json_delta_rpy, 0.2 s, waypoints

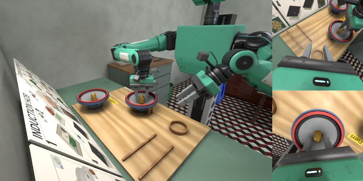R 549 -65 82, -1 -1 -100, 68 -73 0, 39. L 559 155 170, 45 -55 -70, -77 -64 0, 41. Base. Camera 956 361 411, -59 -68 -43, -75 66 -1

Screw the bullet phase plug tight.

{"right": {"position": {"x": 0.5, "y": -0.3, "z": 0.3}, "rotation": {"roll": 0.1, "pitch": 0.3, "yaw": 27.2}}, "left": {"rotation": {"roll": 0.1, "pitch": 0.0, "yaw": 0.0}}}
